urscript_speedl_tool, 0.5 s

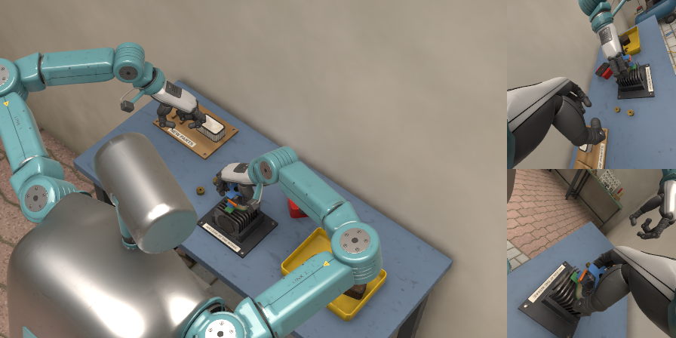R -22 1574 1172, 1 100 1, -78 0 63, 66, tips 15 6 125, 21 87 126, 4 87 126. L -151 1487 1314, 1 100 0, -100 1 2, 16, tips 17 -25 107, 17 -69 108, 7 -43 74. Base. Camera 1680, 1 78 63, 100 -1 0

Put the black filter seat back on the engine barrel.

speedl(in_tool([-0.001, 0.000, -0.093, 0.00, 0.00, 0.00]), a=5) # right
rq_move(69) # right
set_thumb([0.000, -0.002, 0.000]) # right
set_index([0.000, 0.002, 0.000]) # right
set_middle([0.000, 0.005, 0.000]) # right
speedl(in_tool([0.000, 0.000, 0.000, 0.00, 0.00, 0.00]), a=5) # left
rq_move(214) # left
set_thumb([0.000, 0.000, 0.000]) # left
set_index([0.000, 0.000, 0.000]) # left
set_middle([0.000, 0.000, 0.000]) # left
set_base([0.000, 0.000, 0.000])
